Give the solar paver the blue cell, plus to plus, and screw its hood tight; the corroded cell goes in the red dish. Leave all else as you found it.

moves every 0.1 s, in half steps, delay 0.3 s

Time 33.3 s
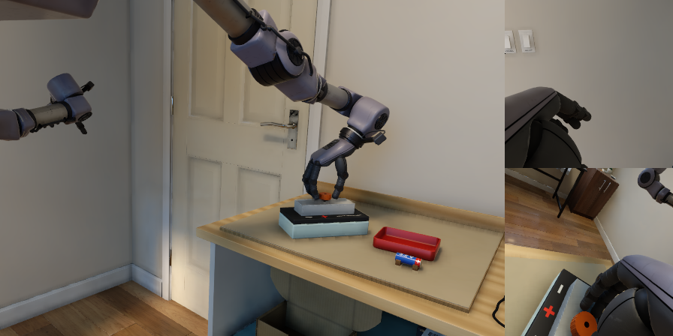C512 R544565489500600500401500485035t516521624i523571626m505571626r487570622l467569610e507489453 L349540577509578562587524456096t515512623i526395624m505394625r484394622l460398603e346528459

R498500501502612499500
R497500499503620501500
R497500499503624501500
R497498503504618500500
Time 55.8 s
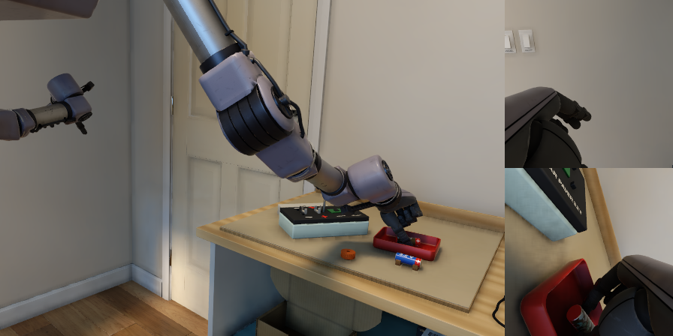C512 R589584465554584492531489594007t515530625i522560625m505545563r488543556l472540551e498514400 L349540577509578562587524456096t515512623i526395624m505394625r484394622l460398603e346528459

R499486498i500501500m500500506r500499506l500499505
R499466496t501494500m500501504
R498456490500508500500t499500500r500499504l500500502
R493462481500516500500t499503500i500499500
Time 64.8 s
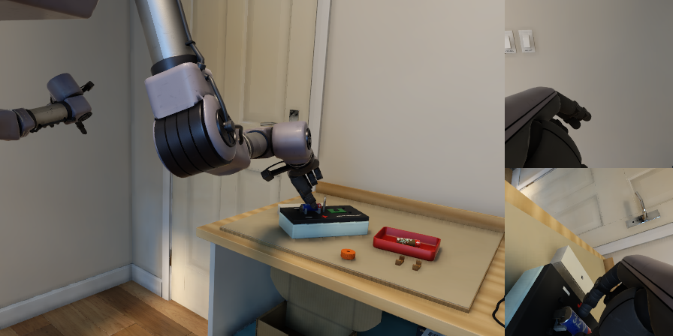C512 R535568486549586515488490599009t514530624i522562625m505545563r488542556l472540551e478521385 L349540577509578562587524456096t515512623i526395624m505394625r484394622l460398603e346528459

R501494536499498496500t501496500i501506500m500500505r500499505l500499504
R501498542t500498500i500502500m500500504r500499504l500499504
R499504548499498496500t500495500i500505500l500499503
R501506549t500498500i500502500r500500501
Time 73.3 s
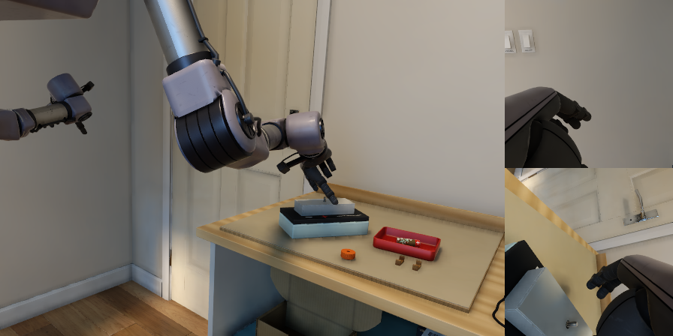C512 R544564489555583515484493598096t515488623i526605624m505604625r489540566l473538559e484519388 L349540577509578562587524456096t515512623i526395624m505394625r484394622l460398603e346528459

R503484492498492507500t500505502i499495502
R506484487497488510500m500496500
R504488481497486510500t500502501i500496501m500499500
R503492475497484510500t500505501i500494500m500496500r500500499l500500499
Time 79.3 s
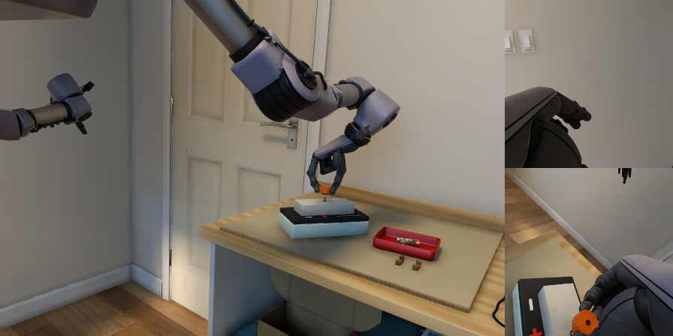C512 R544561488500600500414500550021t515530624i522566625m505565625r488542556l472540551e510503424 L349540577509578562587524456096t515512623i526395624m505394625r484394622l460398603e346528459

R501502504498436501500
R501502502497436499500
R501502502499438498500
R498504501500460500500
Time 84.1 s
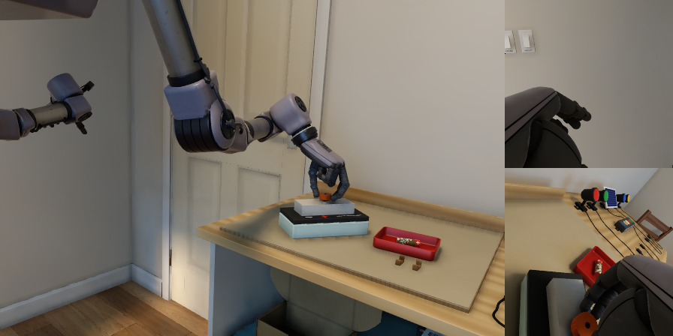C512 R544565489499600499596501471031t514523624i522569625m505569625r488543555l472540551e476521431 L349540577509578562587524456096t515512623i526395624m505394625r484394622l460398603e346528459

R498498501503378501500i500502500r500498507l501498506
R498500501503378501500m500501501r500499506l500499505
R500500500503378503500t501500500r500500505
R500498500501382504500l500500502
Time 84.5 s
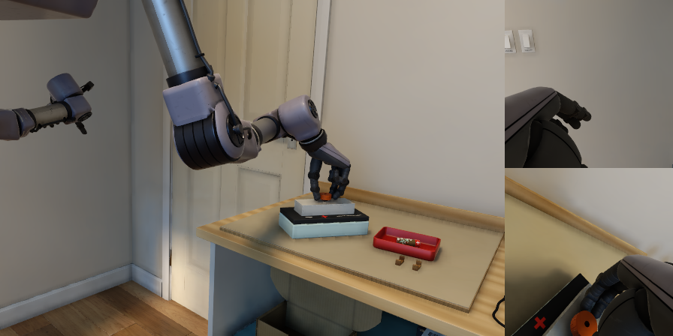C512 R544565489501600499582500557033t514522624i523570625m505570625r489541560l473538555e480523408 L349540577509578562587524456096t515512623i526395624m505394625r484394622l460398603e346528459

R502498499501386504500
R500498500501388504500
R502496499501386504500
R502496499501384504500
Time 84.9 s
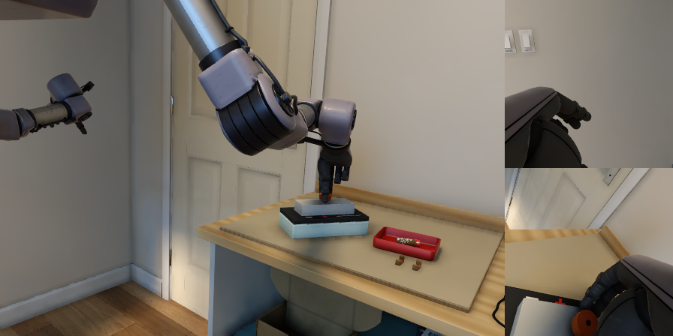C512 R544565489501600499509501600034t515522624i523571625m505571625r489540566l473538559e498514396 L349540577509578562587524456096t515512623i526395624m505394625r484394622l460398603e346528459

R501496502500382504500
R499498503499380503500
R499496503499380503500
R496494501497400503500t500503500i500498501m500496500
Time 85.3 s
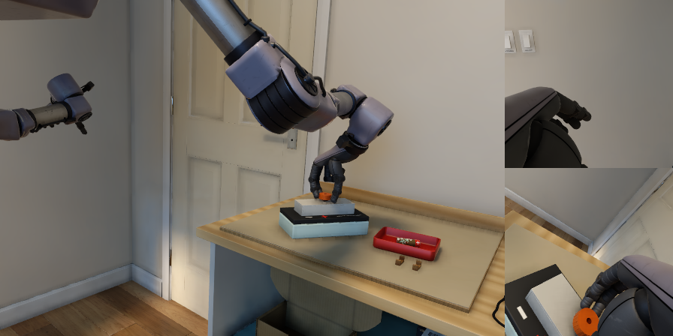C512 R544566488501600500432501573034t515522624i523571625m505571625r489540566l473538559e508507410 L349540577509578562587524457096t515512623i526395624m505394625r484394622l460398603e346528459

R494492502497434503500t500507500i499494500m500493500
R497498499496492501500t500510500i499491500m500495500
R499502498497556499500t500504500i499494500m500494500
R500502496497598499500t500501500i500499500m500498500
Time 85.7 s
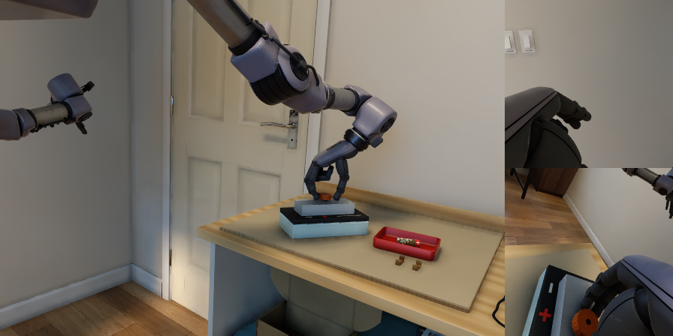C512 R544565489500600501400500506031t515523624i523571625m505569626r489540566l473538559e508497442 L349540577509578562587524457096t515512623i526395624m505394625r484394622l460398603e346528459

R499500496500616500500t501507498i500495498m500495498r500500499l500500499
R498500501501624502500t502514495i499492497m500492496r500500497l500500497
R498500501503626501500t502517494i499490497m500490495
R498498501503622501500r500500497
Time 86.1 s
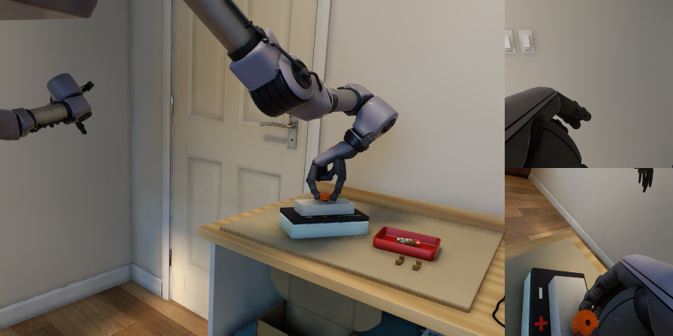C512 R544565488501600499411502546024t515528625i522567626m505566626r489540566l473538559e509502432 L349540577509578562587524456096t515512623i526395624m505394625r484394622l460398603e346528459

R498498501504618500500t501517495m500491497r500500497l500500498
R499498503504614500500l500500498
R499498503502614499500r500500497l500500498
R501498502502618499500t502517495l500501498
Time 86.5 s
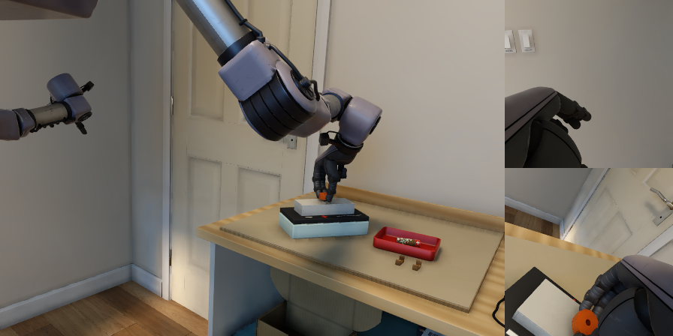C512 R544566488501600498480502598021t515529624i522566625m505565625r489541562l473538556e506508402 L349540577509578562587524456096t515512623i526395624m505394625r484394622l460398603e346528459

R501498502502622499500r500501497l500501498
R503498501501622497500
R503498503499624498500
R503498501499626498500r500501498l500501499
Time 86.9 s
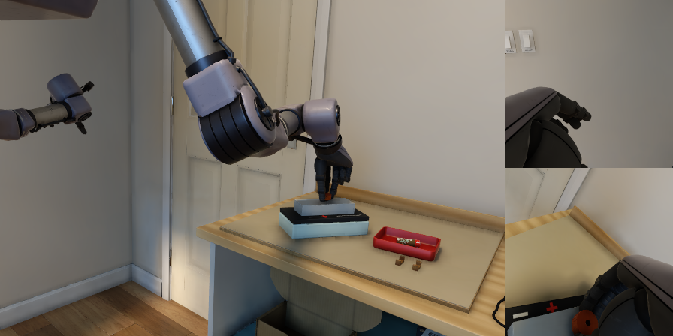C512 R544565489499600500559501581021t515529624i522566625m505565625r489541559l473538553e492518397 L349540577509578562587524456096t515512623i526395624m505394625r484394622l460398603e346528459

R503498501499624498500
R503498501499626498500
R504498500497622499500r500501500l500501499
R504496500497624499500
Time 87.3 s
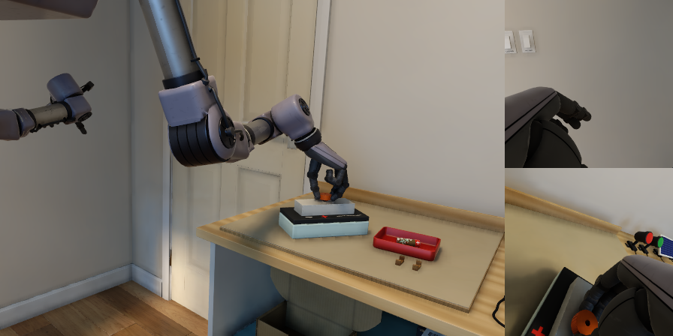C512 R544566489499600501600501504021t515529624i522565625m505564625r488542557l473539552e477524415 L349540577509578562587524457096t515512623i526395624m505394625r484394622l460398603e346528459

R502496499497624499500
R502496499497618499500t502514496i500494498m500494497
R502496499498586501500t501505499i500498499m500498499
R501496497498548501500t500499500i500501500m500501500
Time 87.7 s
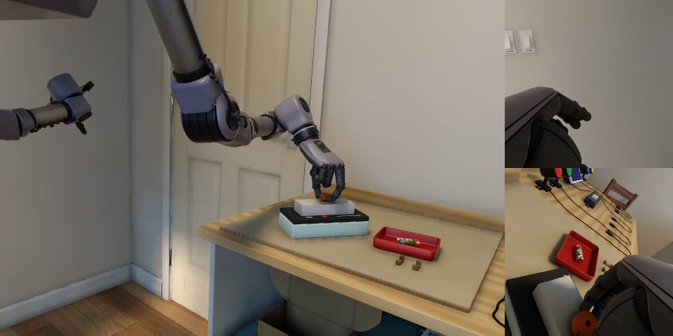C512 R544566489500600501566501425021t515529624i522565625m505564625r488543556l472540551e478518439 L349540577509578562587524457096t515512623i526395624m505394625r484394622l460398603e346528459

R501496497500522500500
Ri500501500
Rt501500500i500501500m500501500
Rt501498500i500503500m500503500
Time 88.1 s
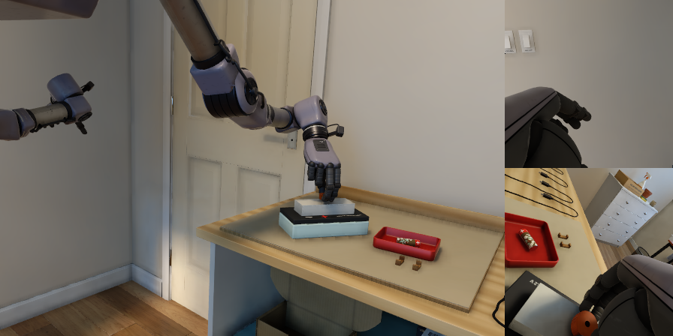C512 R544565489500600500519500402024t514526624i522566625m505565625r488543556l472540551e485507453 L349540577509578562587524456096t515512623i526395624m505394625r484394622l460398603e346528459

Rt501496500i500505500m500506500r500498503l500499503
Rt500496500i500503500r500498506l501498505
R500500500500478500500t500498500i500502500r500497507l501498506
R501502502500432500500r500499505
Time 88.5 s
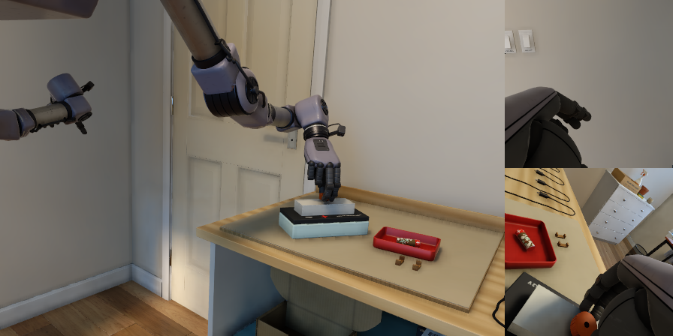C512 R544565489500600500518500402028t515525624i522568625m505567625r488543556l472540551e486506454 L349540577509578562587524456096t515512623i526395624m505394625r484394622l460398603e346528459

R498504501500394500500r500499504l500499503
R497502499500380500500l500500502
R497500499500378500500r500500502l500500502
R500500500500376500500
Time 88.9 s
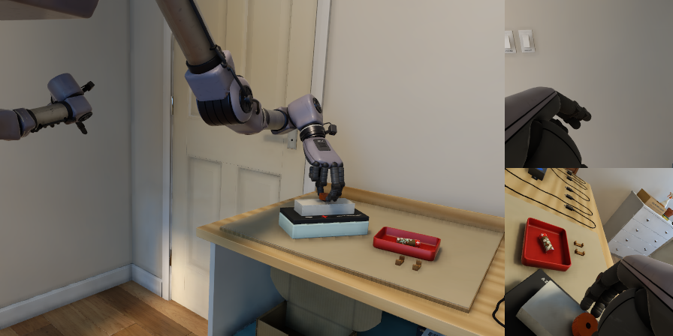C512 R545565489500600500548501412034t515522624i523571625m505571625r489540564l473538557e483510449 L349540577509578562587524456096t515512623i526395624m505394625r484394622l460398603e346528459

R500500500502378499500
R500500500502378499500
R497500499502376499500
R497500499502378499500
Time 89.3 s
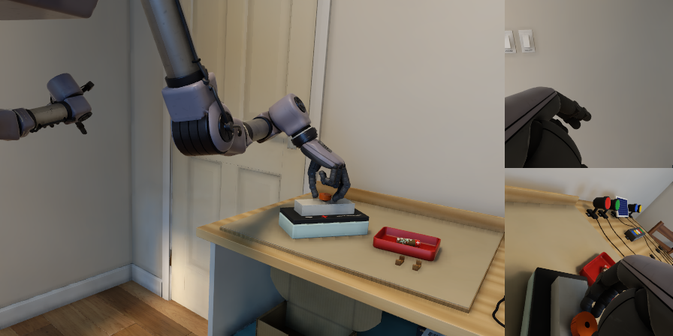C512 R544565489499600499598501482034t515522624i523571625m505571625r489540566l473538559e475522428 L349540577509578562587524456096t515512623i526395624m505394625r484394622l460398603e346528459

R500500500503378501500
R500498500501378504500
R500498500501380504500
R500498500503386503500
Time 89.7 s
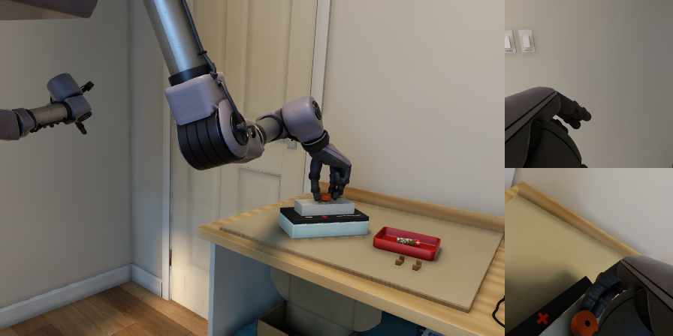C512 R544565489501600499576500566034t515522624i523571625m505571625r489540566l473538559e482523405 L349540577509578562587524456096t515512623i526395624m505394625r484394622l460398603e346528459

R500498500503386503500
R502496499501386502500
R502498499501382502500
R500498500501382504500
